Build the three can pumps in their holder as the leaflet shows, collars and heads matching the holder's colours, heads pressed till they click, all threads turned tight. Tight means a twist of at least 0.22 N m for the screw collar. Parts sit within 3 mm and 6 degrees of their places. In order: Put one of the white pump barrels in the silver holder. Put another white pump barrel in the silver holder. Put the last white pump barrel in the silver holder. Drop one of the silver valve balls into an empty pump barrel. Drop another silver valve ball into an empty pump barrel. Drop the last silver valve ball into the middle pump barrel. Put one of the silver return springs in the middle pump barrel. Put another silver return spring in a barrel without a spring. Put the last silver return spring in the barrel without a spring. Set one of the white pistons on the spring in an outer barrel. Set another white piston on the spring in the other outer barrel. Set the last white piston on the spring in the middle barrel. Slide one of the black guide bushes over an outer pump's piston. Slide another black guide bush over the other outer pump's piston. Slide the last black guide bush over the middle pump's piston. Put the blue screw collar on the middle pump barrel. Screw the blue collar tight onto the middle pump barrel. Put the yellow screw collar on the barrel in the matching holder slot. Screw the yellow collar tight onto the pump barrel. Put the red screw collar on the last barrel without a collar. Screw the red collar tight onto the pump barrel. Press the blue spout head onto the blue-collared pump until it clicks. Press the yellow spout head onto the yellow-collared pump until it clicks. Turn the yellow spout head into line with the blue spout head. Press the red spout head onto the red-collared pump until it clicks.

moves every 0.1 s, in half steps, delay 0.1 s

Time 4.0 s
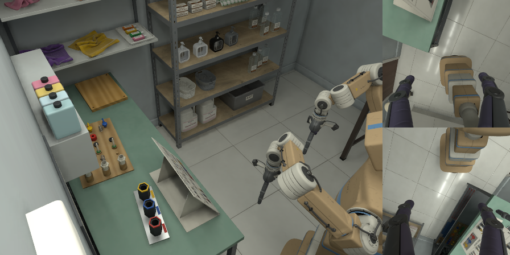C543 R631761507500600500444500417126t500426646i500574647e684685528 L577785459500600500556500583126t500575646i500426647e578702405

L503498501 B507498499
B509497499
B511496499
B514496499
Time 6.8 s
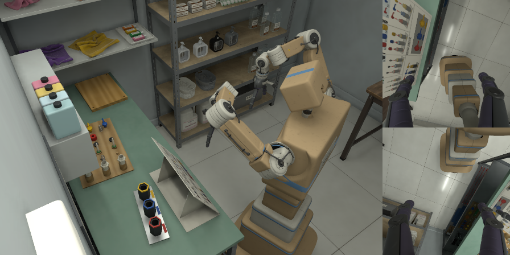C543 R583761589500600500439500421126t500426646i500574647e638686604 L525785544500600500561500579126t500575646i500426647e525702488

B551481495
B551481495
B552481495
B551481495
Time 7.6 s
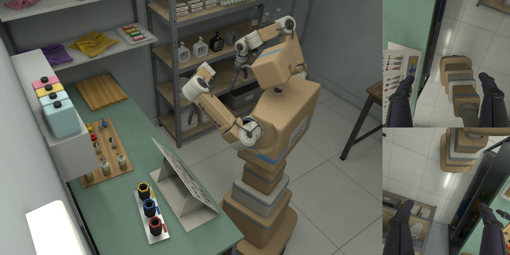C543 R562761628500600500436500423126t500426646i500574647e617685642 L503785585500600500564500577126t500575646i500426647e501702529

B549482495
B549482495
B548482495
B548482495
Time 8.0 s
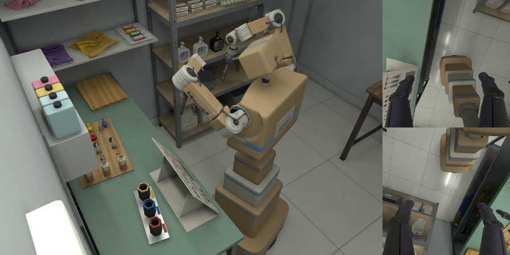C543 R552761647500600500435500424126t500426646i500574647e608685661 L493785606500600500565500576126t500575646i500426647e490702549

B547483495
B546483495
B545483496
B543484496
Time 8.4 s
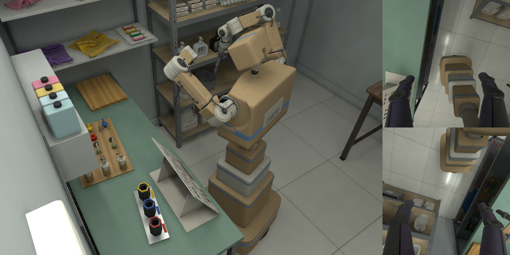C543 R543761666500600500434500425126t500426646i500574647e599686679 L483785625500600500566500575126t500575646i500426647e479702569

B542484496
B541484496
B540485496
B538486496
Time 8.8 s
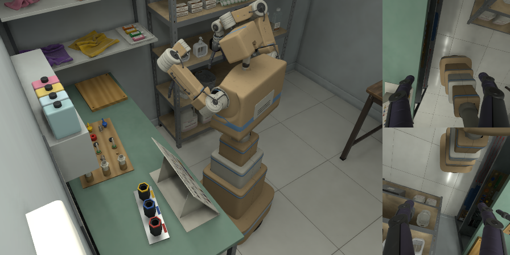C543 R536761681500600500434500425126t500426646i500574647e591685695 L476785641500600500566500575126t500575646i500426647e470702587

B538486496
B535487496
B533488496
B531488497
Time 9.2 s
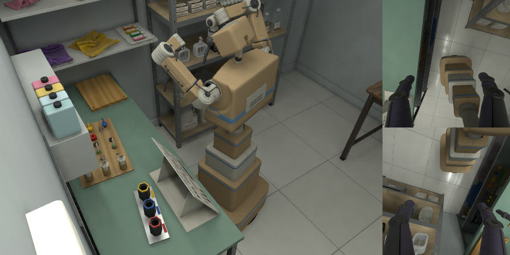C543 R528761698500600500433500426126t500426646i500574647e584686710 L468785658500600500567500574126t500575646i500426647e462702603

B529489497
B528490497
B526491498
B524491498
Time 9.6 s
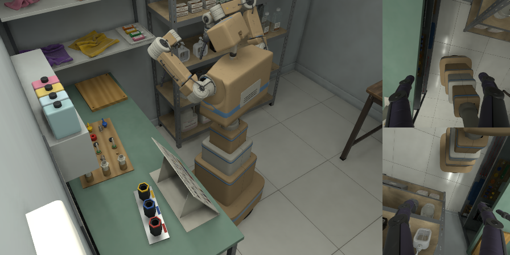C543 R523761710500600500432500427126t500426646i500574647e579685721 L462785670500600500568500573126t500575646i500426647e456702615

B522492498
B520492498
B517493498
B515495498
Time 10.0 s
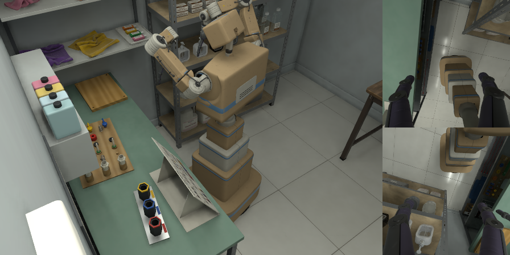C543 R520761717500600500432500427126t500426646i500574647e575685730 L459785678500600500568500573126t500575646i500426647e452702625

B513496499
B511496499
B508497499
B506498499
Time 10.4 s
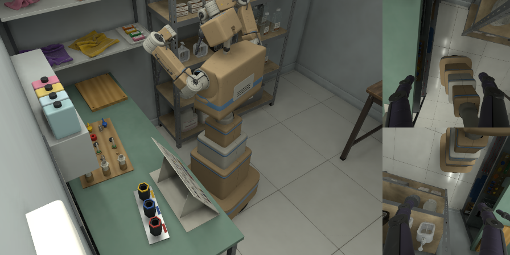C543 R517761723500600500431500427126t500426646i500574647e573685735 L456785685500600500569500573126t500575646i500426647e449702631

hold
hold
hold
E502500
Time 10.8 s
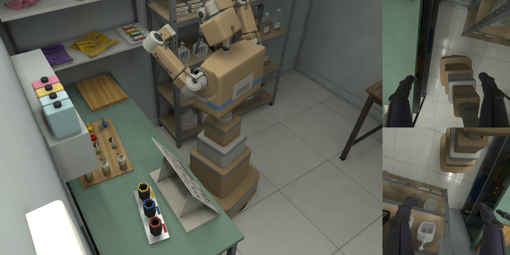C543 R517761724500600500431500428126t500426646i500574647e572685737 L455785686500600500569500573126t500575646i500426647e448702632

E517499
E544498
E578496
E610495
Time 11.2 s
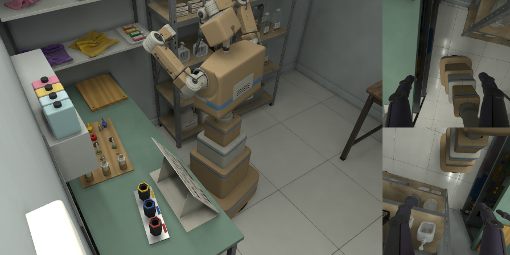C543 R517761724500600500431500428126t500426646i500574647e572686737 L455785686500600500569500573126t500575646i500426647e448702632

E635494
E651493
E656493
E650493
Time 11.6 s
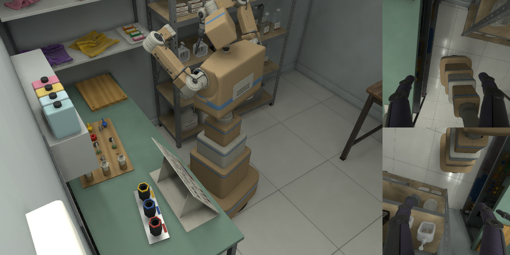C543 R517761724500600500431500428126t500426646i500574647e572686737 L455785686500600500569500573126t500575646i500426647e448702632

E631494
E603495
E569497
hold
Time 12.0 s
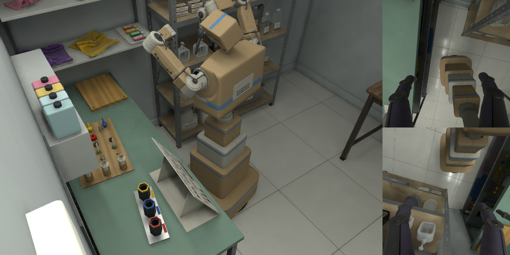C543 R517761724500600500431500428126t500426646i500574647e572686737 L455785686500600500569500573126t500575646i500426647e448702632

hold
hold
hold
hold
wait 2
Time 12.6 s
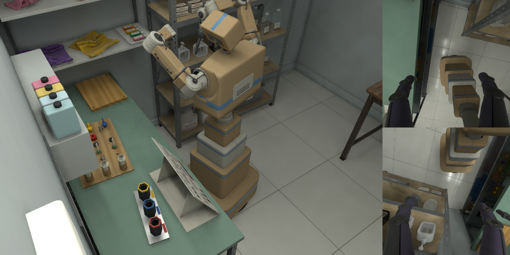C543 R517761724500600500431500428126t500426646i500574647e572686737 L455785686500600500569500573126t500575646i500426647e448702632

hold
L505500497501496496500
L511506496502492488500
L515510494502486481500
L519512492501478473500e460540483
L522514489502470466500e449552477
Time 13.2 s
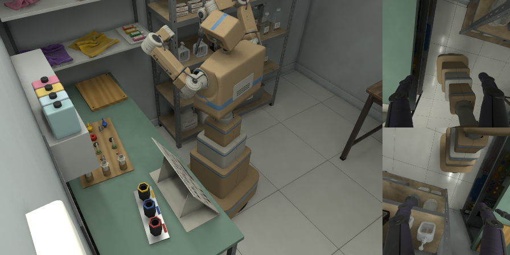C543 R517761724500600500431500428126t500426646i500574647e572686737 L457786685507600501565495576126t500575646i500426647e445704631

L521514486500464459500e444562468
L518514484498458455500e443570456
L512514479496450448500e441584445
L503510474494444444500e446592430
